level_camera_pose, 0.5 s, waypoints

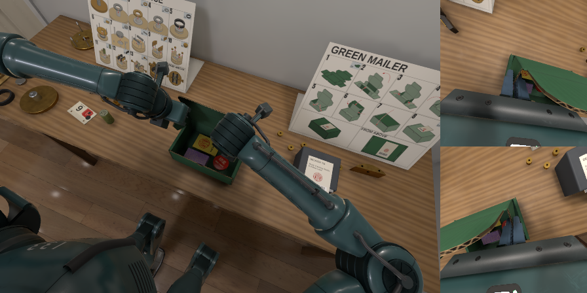R 68 494 239, 18 92 35, 85 3 -53, 2. L -103 493 326, 20 92 35, 92 -5 -38, 5. Base. Camera 648, 3 90 43, 100 -3 0
R517624310518592535585503447002 L474623331520592535592495462005 B500500500

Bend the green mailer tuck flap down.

R514632304534569564587503451000 L471632325532569564591497458000
